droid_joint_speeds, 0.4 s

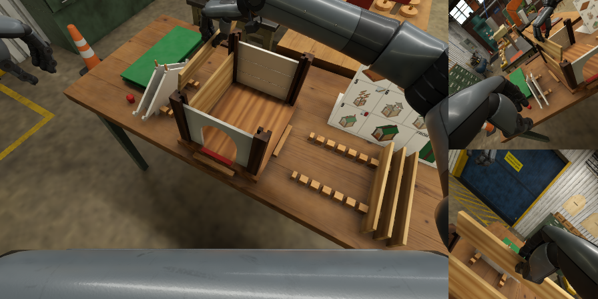R joints 71 42 -62 85 91 -40 -15, 684 38 314, 16 25 -95, 41 86 30, 3, tips 17 35 123, 24 55 125, 6 55 124, -13 54 121. L joints -7 74 28 125 87 -79 3, 477 382 381, 0 0 -100, -91 42 0, 22, tips 17 -27 124, 25 -66 125, 6 -66 124, -14 -66 121. Torso joints 768. Base. Head 0 60. Camera 117 0 686, 50 0 -87, 0 -100 0

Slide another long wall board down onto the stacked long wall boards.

[-0.03, 0.00, 0.00, 0.00, 0.00, 0.02, -0.03, 1.00, 0.000, 0.000, 0.000, 0.000, 0.000, 0.000, 0.000, 0.000, 0.000, 0.000, 0.000, 0.000, 0.00, 0.00, 0.00, 0.00, 0.00, 0.00, 0.00, 0.77, 0.000, 0.000, 0.000, 0.000, 0.000, 0.000, 0.000, 0.000, 0.000, 0.000, 0.000, 0.000, 0.000, 0.000, 0.000, 0.000, 0.00, 0.00]
